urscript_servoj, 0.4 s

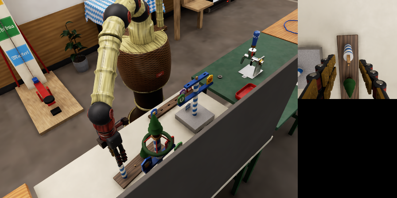R joints 42 58 14 46 0 62 37, 628 -535 198, -1 1 -100, -98 -20 1, 46. Torso joints 277. Base. Camera 1168 -638 1012, -63 34 -69, 56 82 -10
servoj([0.7318, 1.0041, 0.2465, 0.8105, 0.0023, 1.0851, 0.6400])
rq_move(165)
set_torso([0.277])
set_base([0.000, 0.000, 0.0000])

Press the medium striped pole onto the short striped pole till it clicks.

servoj([0.7335, 1.0146, 0.2530, 0.8100, 0.0026, 1.0686, 0.6381])
